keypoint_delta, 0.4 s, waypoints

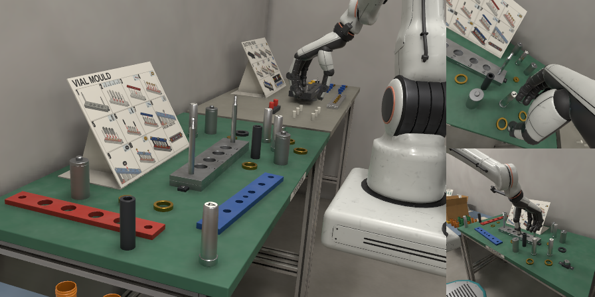R 281 272 1500, 1 100 -2, -88 2 48, 51, tips 21 31 177, 30 103 178, 6 104 178, -18 105 173, -39 108 155. Base. Camera 480, 2 30 95, 100 -5 0

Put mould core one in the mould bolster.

R419558536500501501493499508t500498500i500501499m500501500r500500500l500500500
